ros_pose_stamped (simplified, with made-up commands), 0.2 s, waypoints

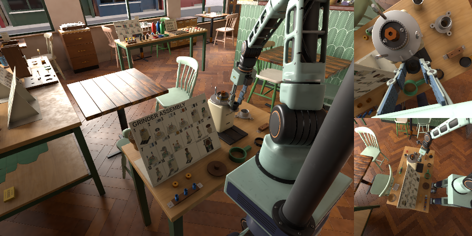R 424 -260 220, 16 -5 -99, -25 -97 0, 38. Base. Camera -136 486 734, 68 -46 -57, -58 -82 -3
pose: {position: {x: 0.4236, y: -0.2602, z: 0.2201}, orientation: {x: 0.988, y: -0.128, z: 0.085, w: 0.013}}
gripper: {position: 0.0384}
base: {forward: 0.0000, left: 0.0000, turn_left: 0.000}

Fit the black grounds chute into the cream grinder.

pose: {position: {x: 0.4236, y: -0.2602, z: 0.2141}, orientation: {x: 0.988, y: -0.128, z: 0.085, w: 0.013}}
gripper: {position: 0.0289}
base: {forward: 0.0000, left: 0.0001, turn_left: 0.000}
